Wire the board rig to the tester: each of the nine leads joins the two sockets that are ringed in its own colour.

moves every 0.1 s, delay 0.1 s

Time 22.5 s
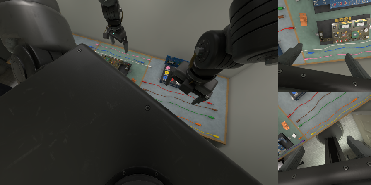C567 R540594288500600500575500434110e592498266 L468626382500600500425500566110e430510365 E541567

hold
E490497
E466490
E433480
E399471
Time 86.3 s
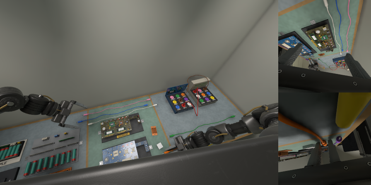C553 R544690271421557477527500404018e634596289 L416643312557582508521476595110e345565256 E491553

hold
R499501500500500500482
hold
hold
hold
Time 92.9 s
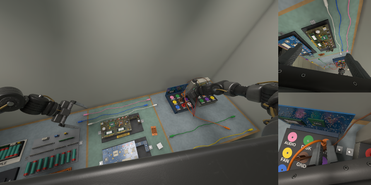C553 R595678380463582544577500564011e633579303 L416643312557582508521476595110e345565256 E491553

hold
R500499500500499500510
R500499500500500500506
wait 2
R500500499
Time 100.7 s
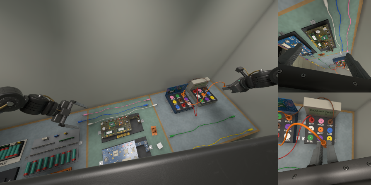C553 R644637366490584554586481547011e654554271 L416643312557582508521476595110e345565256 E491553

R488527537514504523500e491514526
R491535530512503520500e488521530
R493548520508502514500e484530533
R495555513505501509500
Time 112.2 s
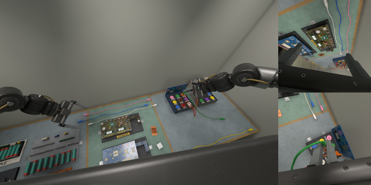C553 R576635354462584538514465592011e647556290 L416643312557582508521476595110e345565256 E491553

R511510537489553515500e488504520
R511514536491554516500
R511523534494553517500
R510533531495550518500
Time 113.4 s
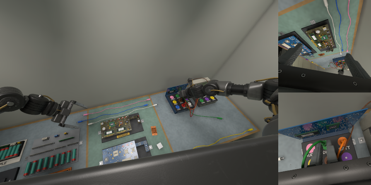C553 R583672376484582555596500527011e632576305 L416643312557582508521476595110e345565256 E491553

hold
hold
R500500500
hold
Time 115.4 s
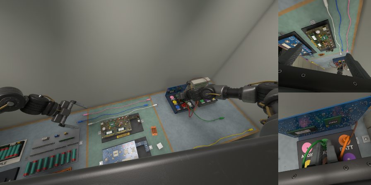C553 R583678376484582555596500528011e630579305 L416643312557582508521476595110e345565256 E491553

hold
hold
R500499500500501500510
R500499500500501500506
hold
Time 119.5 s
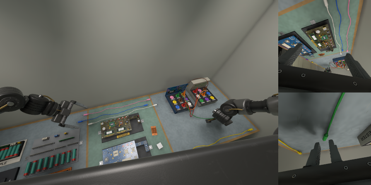C553 R656683328562574525464500593022e641575293 L416643312557582508521475595110e345565257 E491553

R509509506500514500500
R511511505500509500500
R512514503
R510513502
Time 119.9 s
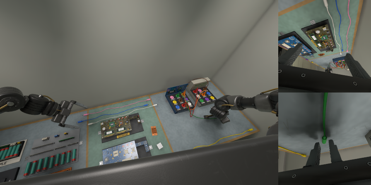C553 R661688330565574516476500597022e638579296 L416643312557582508521476595110e345565256 E491553

R505511501
hold
hold
hold
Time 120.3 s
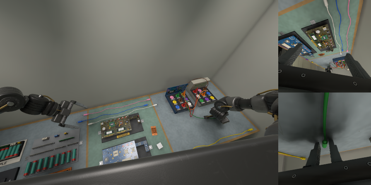C553 R662690330565574516476500597023e637581297 L416643312557582508521476595110e345565256 E491553

R500501500500500500477
hold
hold
hold
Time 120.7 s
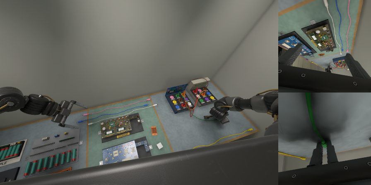C553 R662690330565574516476500597011e636581297 L416643312557582508521475595110e345565256 E491553

hold
hold
hold
R501485501
R500468501
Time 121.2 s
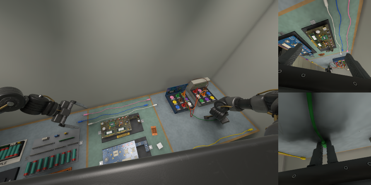C553 R662689330565574516476500597011e637580297 L416643312557582508521476595110e345565256 E491553

R500449501503502502500
R498439501507504504500
R496431505515508508500
R492430509522512513500
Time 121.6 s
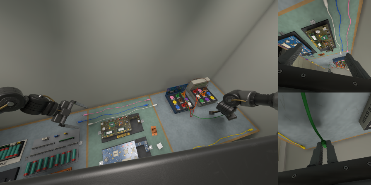C553 R661667331562576520481490598011e647566286 L416643312557582508521476595110e345565256 E491553

R486432517530518521500
R479437523535523528500
R473449530537527534500
R470460534536528538500
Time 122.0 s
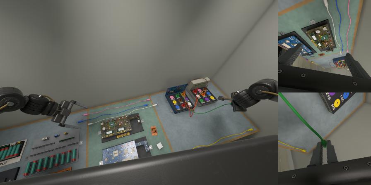C553 R654643339544581539519449584011e655555267 L416643312557582508521476595110e345565257 E491553

R467474538533528542500
R466484539530528545500
R466497538526527548500
R468508536522526550500
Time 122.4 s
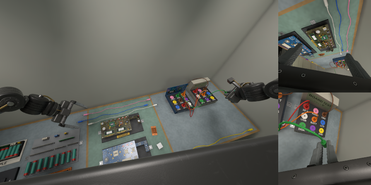C553 R641636353516578560575451544011e656553261 L416643312557582508521476595110e345565256 E491553

R472524532517522547500
R477537527512518541500
R484552518507511528500e490522536
R490561511504507518500e486525540
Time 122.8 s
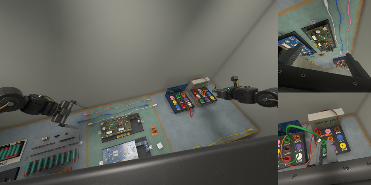C553 R632649364493569572598493516011e654558270 L416643312557582508521476595110e345565256 E491553

R495557505
R498550501501501503500
R499540499
R499532499
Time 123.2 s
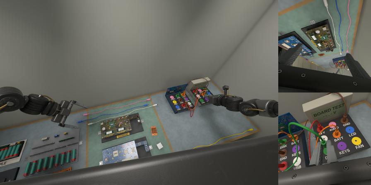C553 R631668365490567574599500514011e649568281 L416643312557582508521476595110e345565256 E491553

R499519499
hold
R500501500
hold
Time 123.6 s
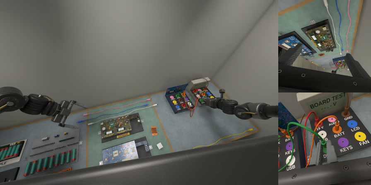C553 R631673365490567574599500514011e647572284 L416643312557582508521476595110e345565256 E491553

hold
R500501500502500500500
R500502501503500499500
R501503500503500499500
R501502500
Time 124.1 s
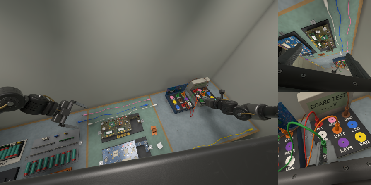C553 R631674365490565576599499514011e646573284 L416643312557582508521476595110e345565256 E491553

R501503500
R500505500
R499509500
R499512500
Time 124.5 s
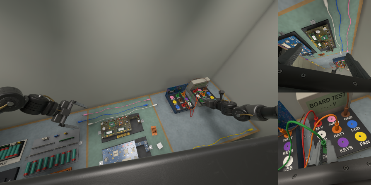C553 R631675366490564576599499514011e646575285 L416643312557582508521476595110e345565256 E491553

R500516500
R500517500
R500517499
R501517499
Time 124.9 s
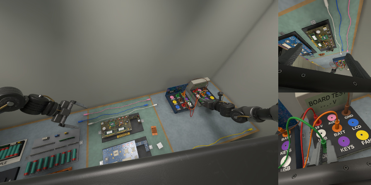C553 R632678367491562578599498513011e645578287 L416643312557582509521475595110e346565258 E491553

R501510500
R500501500
R500499500
R500497500
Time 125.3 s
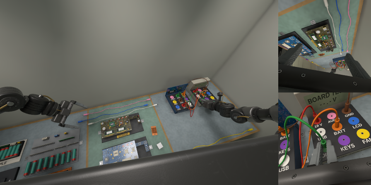C553 R631678365490564576599499514011e644577285 L416643312557582508521476595110e345565256 E491553

Re500495502
hold
hold
hold
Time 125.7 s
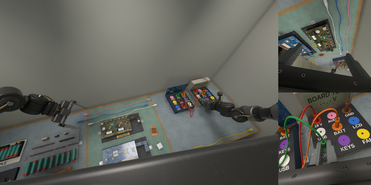C553 R631679365490565576599499514011e644577286 L416643312557582508521476595110e345565256 E491553

R500497500501500500510
R500497500501500500507
R500499498500500500500
hold
R500500499
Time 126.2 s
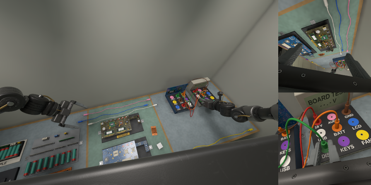C553 R631678366490564576599499514018e645577286 L416643312557582508521476595110e345565256 E491553

R500498497
R501495494
R502492490
R502486488
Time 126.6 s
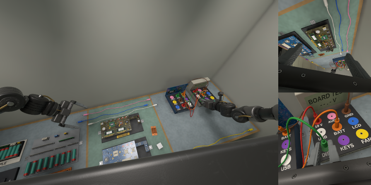C553 R631677364490564576599499514018e646575284 L416643312557582508521476595110e345565256 E491553

R502472488
R503457489500499498500
R507445487499497491500
R511441482498495482500
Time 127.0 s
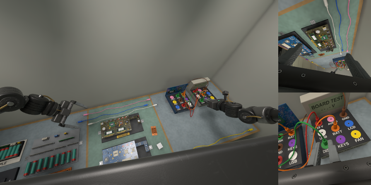C553 R632665359491565576599497514018e652564274 L416643312557582508521476595110e345565256 E491553

R520443476496491471500
R530449470493488462500
R541461463488485456500
R549471458484483452500e505484457
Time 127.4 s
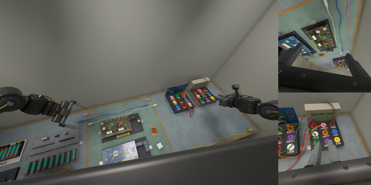C553 R641644350509569572588460527018e657552255 L416643312557582508521476595110e345565256 E491553

R554483455480481451500e502489465
R557492455476481452500
R559503454472482454500
R558511455469483456500
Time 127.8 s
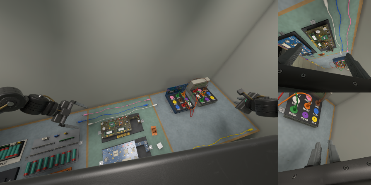C553 R661637333539572558539430560018e658548244 L416643312557582508521476595110e345565256 E491553

R556520457467483460500
R554528459464484463500
R549538463464486468500
R543546467465489472500
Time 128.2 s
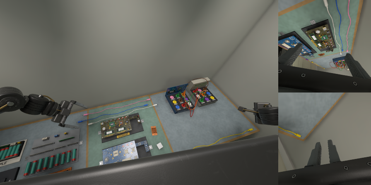C553 R682645316564566539491456590018e658549250 L416643312557582508521476595110e345565256 E491553

R534554474470491478500
R526559481476494483500
R516558488485496490500
R508553493
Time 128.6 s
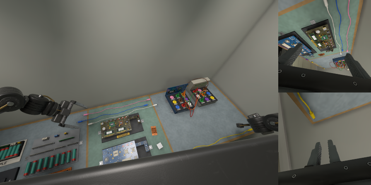C553 R694665307578558524474496596018e654564268 L416643312557582508521476595110e345565256 E491553

R503543496e485534529
R500534497
R500519500
hold
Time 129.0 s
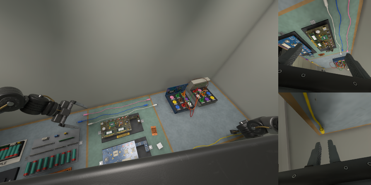C553 R696681306579557523473500596018e649574277 L416643312557582508521476595110e345565256 E491553

hold
hold
R506506500500501500500
R512512502500502500500
